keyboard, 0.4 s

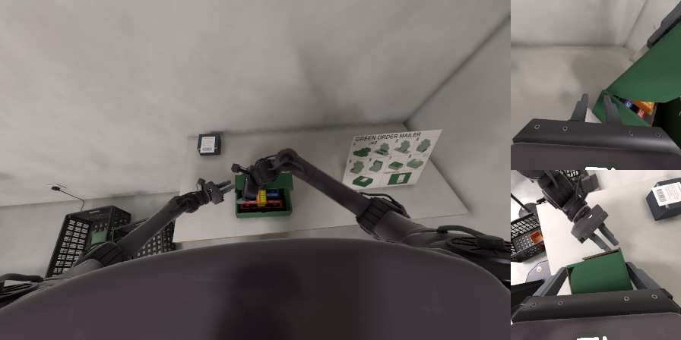R -57 656 305, -46 88 13, 13 -8 99, 110. L -123 767 375, 75 31 58, 65 -23 -72, 28. Base. Head -5 59. Camera 1635, 0 86 51, 100 0 0

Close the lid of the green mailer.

R> a1 f14 s11 k2 x1
